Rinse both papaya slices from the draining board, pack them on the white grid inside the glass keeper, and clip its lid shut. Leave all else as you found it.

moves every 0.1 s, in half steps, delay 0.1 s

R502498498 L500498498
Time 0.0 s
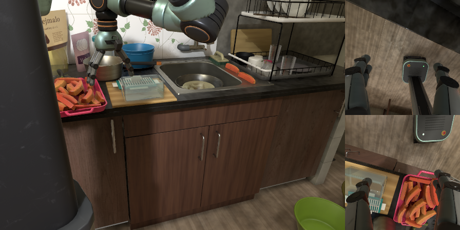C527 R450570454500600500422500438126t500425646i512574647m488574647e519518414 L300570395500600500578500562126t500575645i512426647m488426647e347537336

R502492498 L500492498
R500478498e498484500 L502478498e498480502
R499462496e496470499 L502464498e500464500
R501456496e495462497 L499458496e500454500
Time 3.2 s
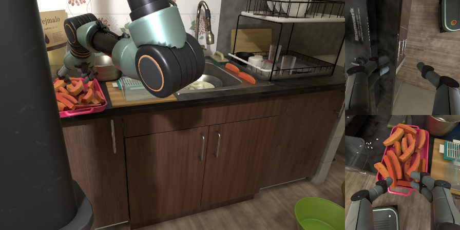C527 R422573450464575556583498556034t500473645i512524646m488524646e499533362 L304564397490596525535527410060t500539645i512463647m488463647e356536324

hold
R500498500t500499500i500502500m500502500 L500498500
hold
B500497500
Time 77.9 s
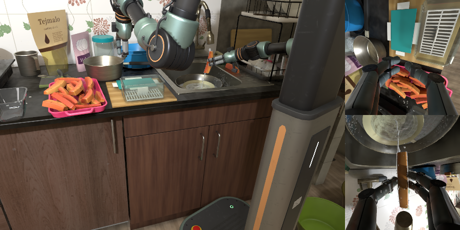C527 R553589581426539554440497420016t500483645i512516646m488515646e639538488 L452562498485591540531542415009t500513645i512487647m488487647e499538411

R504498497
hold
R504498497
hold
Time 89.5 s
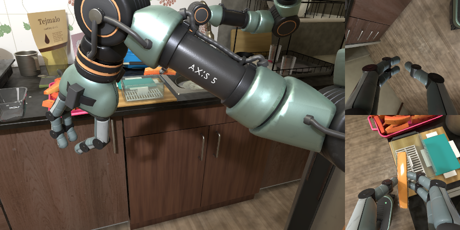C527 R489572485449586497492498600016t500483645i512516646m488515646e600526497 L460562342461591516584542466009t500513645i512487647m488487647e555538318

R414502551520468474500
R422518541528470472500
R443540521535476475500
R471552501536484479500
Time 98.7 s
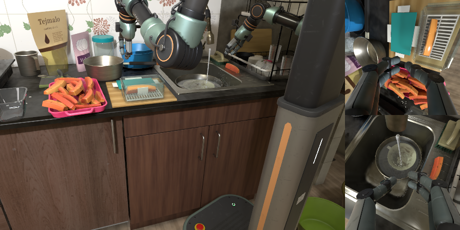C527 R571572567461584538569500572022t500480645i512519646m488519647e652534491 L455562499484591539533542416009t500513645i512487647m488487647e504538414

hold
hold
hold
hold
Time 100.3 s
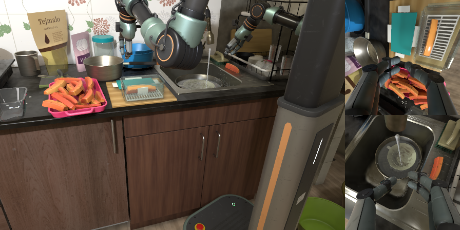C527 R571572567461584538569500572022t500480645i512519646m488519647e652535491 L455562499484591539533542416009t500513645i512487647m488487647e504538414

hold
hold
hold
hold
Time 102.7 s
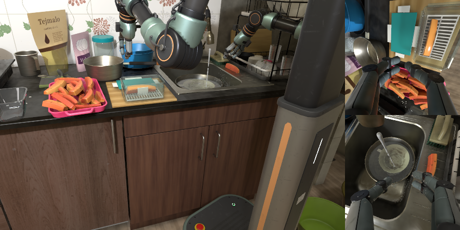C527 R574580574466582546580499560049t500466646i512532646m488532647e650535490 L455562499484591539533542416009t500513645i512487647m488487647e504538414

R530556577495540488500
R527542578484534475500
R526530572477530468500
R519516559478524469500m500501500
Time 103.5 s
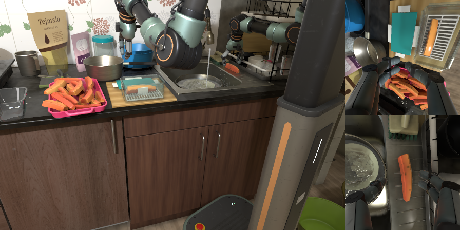C527 R583593597505593537594483530067t500457645i512541646m488542647e628538511 L455562499484591539533542416009t500513645i512487647m488487647e504538414

hold
hold
hold
hold
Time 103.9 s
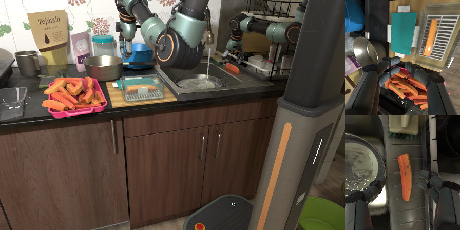C527 R583593597505593537594483530067t500457645i512541646m488542647e628538512 L455562499484591539533542416009t500513645i512487647m488487647e504538414

hold
hold
hold
hold
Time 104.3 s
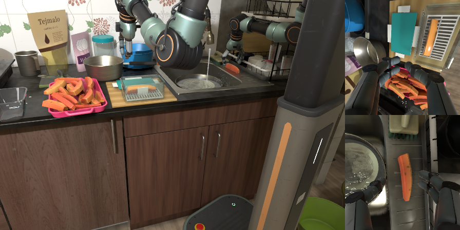C527 R583593597505593537594483530067t500457645i512541646m488542647e628538512 L455562499484591539533542416009t500513645i512487647m488487647e504538414

hold
hold
hold
hold
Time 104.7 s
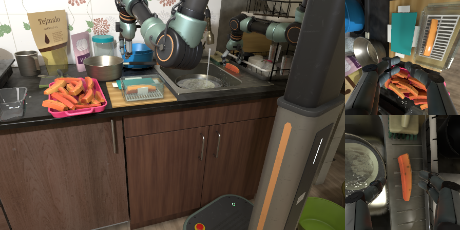C527 R583593597505593537594483530067t500457645i512541646m488542647e628538512 L455562499484591539533542416009t500513645i512487647m488487647e504538414

hold
hold
hold
hold
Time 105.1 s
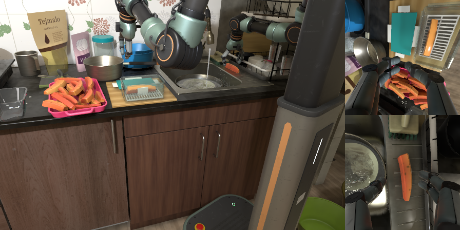C527 R583593597505593537594483530067t500457645i512541646m488542647e628538512 L455562499484591539533542416009t500513645i512487647m488487647e504538414

hold
hold
hold
hold
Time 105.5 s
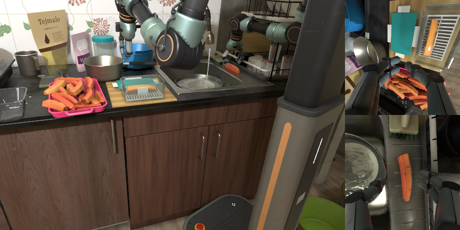C527 R583593597505593537594483530067t500457645i512541646m488542647e628538512 L455562499484591539533542416009t500513645i512487647m488487647e504538414

hold
hold
hold
hold
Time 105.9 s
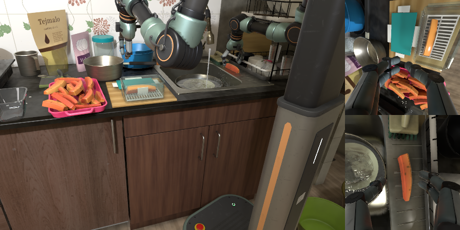C527 R583593597505593537594483530067t500457645i512541646m488542647e628538512 L455562499484591539533542416009t500513645i512487647m488487647e504538414

hold
hold
hold
hold
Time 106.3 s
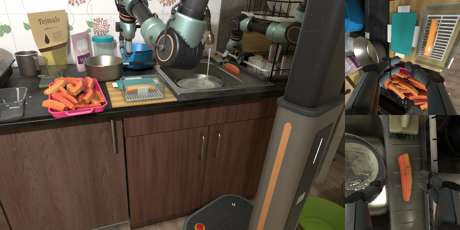C527 R583593597505593537594483530067t500457645i512541646m488542647e628538512 L455562499484591539533542416009t500513645i512487647m488487647e504538414

hold
hold
R500512500500498500500
R499526502501496503500
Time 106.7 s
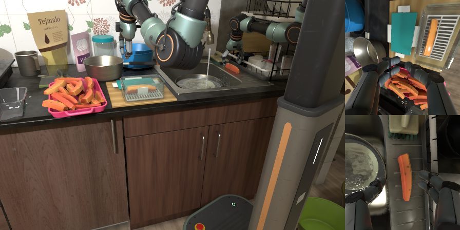C527 R583593597505593537594483530067t500457645i512541646m488542647e628538512 L455562499484591539533542416009t500513645i512487647m488487647e504538414

R499528502497496510500
R502522501496498516500
R503518499496500516500
R501516498496500511500
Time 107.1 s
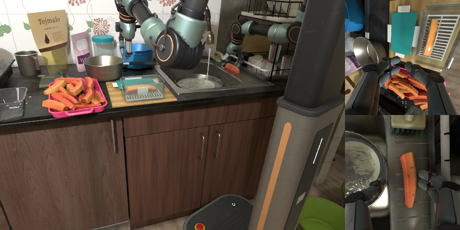C527 R583599598497594535594490533067t500457645i512541646m488542647e630537512 L455562499484591539533542416009t500513645i512487647m488487647e504538414

R499508497498500508500
hold
R501498498
hold
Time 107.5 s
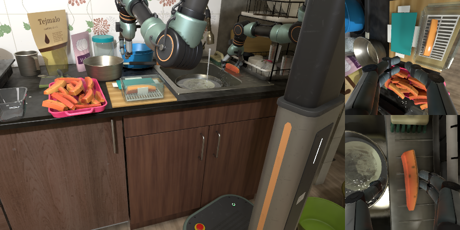C527 R582601598493594534594495533067t500457645i512541646m488542647e632537513 L455562499484591539533542416009t500513645i512487647m488487647e504538414

hold
hold
hold
hold
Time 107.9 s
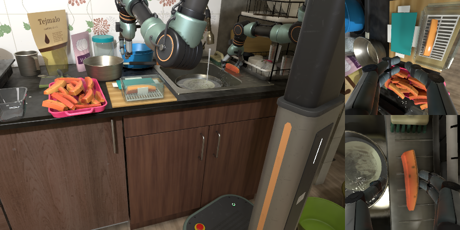C527 R582601598493594534594495533067t500457645i512541646m488542647e632537513 L455562499484591539533542416009t500513645i512487647m488487647e504538414

hold
hold
hold
hold
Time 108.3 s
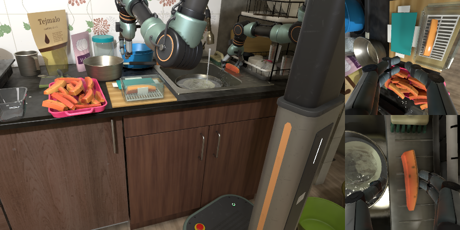C527 R582601598493594534594495533067t500457645i512541646m488542647e632537513 L455562499484591539533542416009t500513645i512487647m488487647e504538414

hold
hold
hold
hold
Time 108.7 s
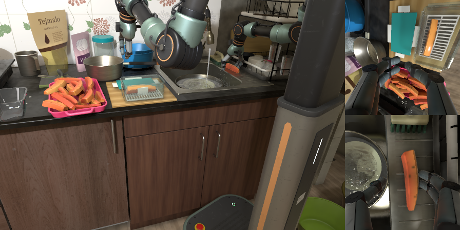C527 R582601598493594534594495533067t500457645i512541646m488542647e632537513 L455562499484591539533542416009t500513645i512487647m488487647e504538414

hold
hold
hold
hold
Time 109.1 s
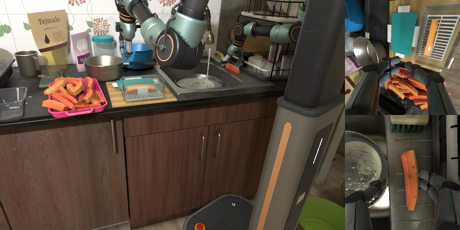C527 R582601598493594534594495533067t500457645i512541646m488542647e632537513 L455562499484591539533542416009t500513645i512487647m488487647e504538414

hold
hold
hold
hold
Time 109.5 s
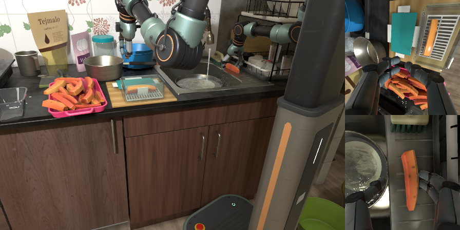C527 R582601598493594534594495533067t500457645i512541646m488542647e632537513 L455562499484591539533542416009t500513645i512487647m488487647e504538414

hold
hold
hold
Rt500505500i500495500m500495500
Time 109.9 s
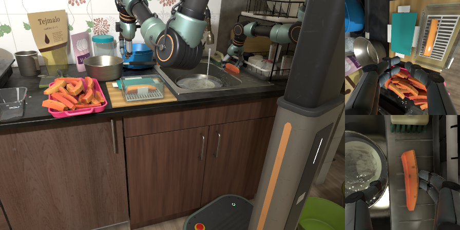C527 R582601598493594534594495533067t500457645i512541646m488542647e632537513 L455562499484591539533542416009t500513645i512487647m488487647e504538414

hold
Rt500505500i500495500
Rt500505500i500495500m500495500
Rt500505500i500495500m500495500
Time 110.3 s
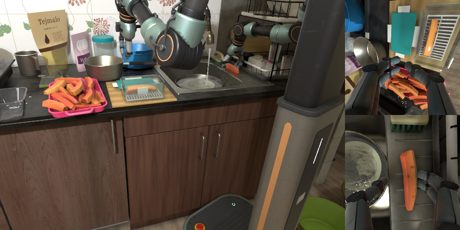C527 R582601598493594534594495533059t500462645i512537646m488538647e632537513 L455562499484591539533542416009t500513645i512487647m488487647e504538414

Rt500505500i500495500m500495500
Rt500505500i500495500m500495500
Rt500505500i500495500m500495500
Rt500505500i500495500m500495500
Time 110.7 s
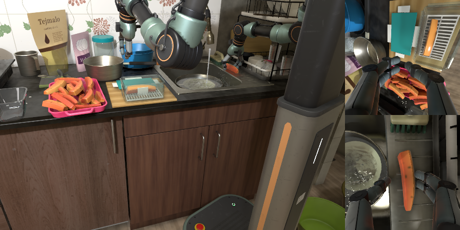C527 R583601598493594534594495533048t500468645i512532646m488534647e632537513 L455562499484591539533542416009t500513645i512487647m488487647e504538414

Rt500505500i500495500m500495500
Rt500505500i500495500m500494500
Rt500505500i500495500
Rt500505500i500495500m500494500
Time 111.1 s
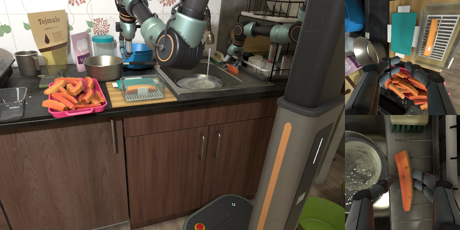C527 R583601598493594534594495533038t500474645i512527646m488530647e632537513 L455562499484591539533542416009t500513645i512487647m488487647e504538414

Rt500505500i500495500m500494500
Rt500505500i500495500m500494500
Rt500505500i500495500m500494500
Rt500505500i500495500m500494500
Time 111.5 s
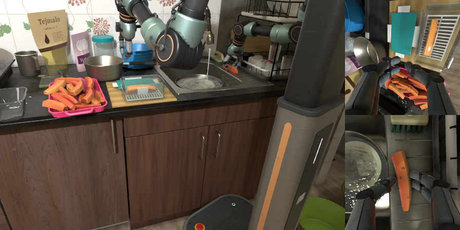C527 R583601598494594534594495533027t500479645i512522646m488525647e632537513 L455562499484591539533542416009t500513645i512487647m488487647e504538414

Rt500505500i500495500m500494500
Rt500501500i500499500m500498500
Rt500504499i500497499m500496499
Rt500507497i500495498m500494498
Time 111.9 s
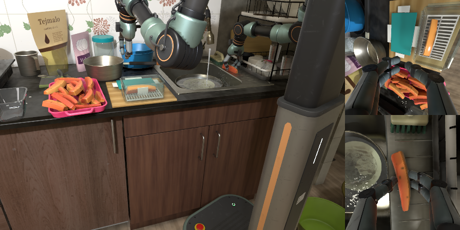C527 R583601598494594534594495533023t500481646i512520647m488523647e632537513 L455562499484591539533542416009t500513645i512487647m488487647e504538414

Rt500509496i500493497m500492497
hold
Rt500509497i500493498m500492498
Rt500507498i500494499m500494499
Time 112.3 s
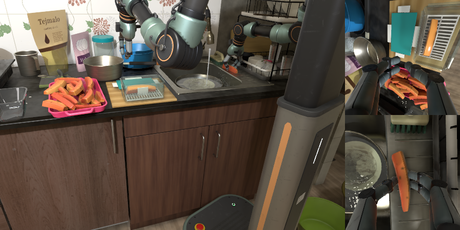C527 R582601598493594534594495533019t500483645i512518646m488521646e632537513 L455562499484591539533542416009t500513645i512487647m488487647e504538414

Rt500505498i500496499m500495499
Rt500506498i500495499
Rt500507498m500494499
Rt500506498m500495499
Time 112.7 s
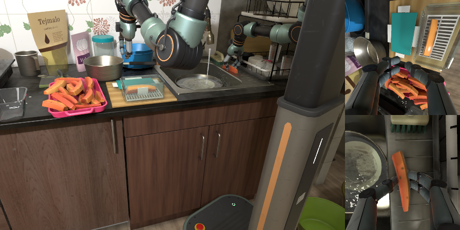C527 R582601598493594534594495533019t500484645i512518646m488521646e632537513 L455562499484591539533542416009t500513645i512487647m488487647e504538414

Rt500507498m500494499
Rt500507497i500494498
hold
Rt500508497i500493498m500493498
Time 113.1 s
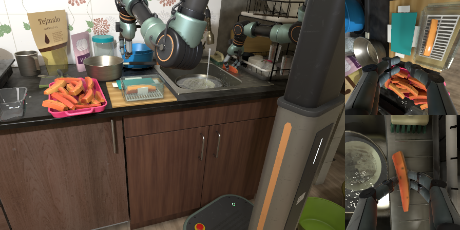C527 R582601598493594534594495533018t500484645i512518646m488521646e632537513 L455562499484591539533542416009t500513645i512487647m488487647e504538414

hold
hold
hold
hold
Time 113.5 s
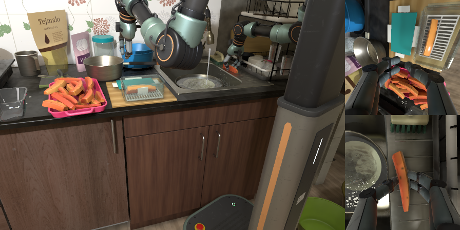C527 R583601598493594534594495533017t500485645i512517646m488520646e632537513 L455562499484591539533542416009t500513645i512487647m488487647e504538414

hold
hold
hold
hold
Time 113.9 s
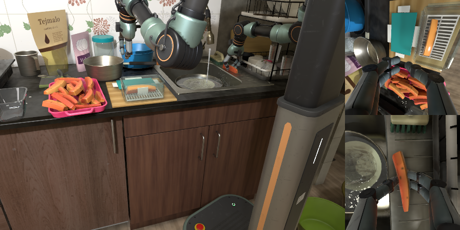C527 R583601598493594534594495533017t500485645i512517646m488520646e632537513 L455562499484591539533542416009t500513645i512487647m488487647e504538414

hold
hold
hold
hold
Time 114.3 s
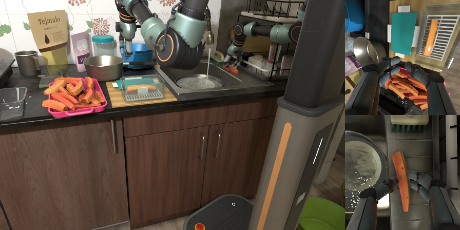C527 R583601598493594534594495533017t500485645i512517646m488520646e632537513 L455562499484591539533542416009t500513645i512487647m488487647e504538414

hold
hold
hold
hold
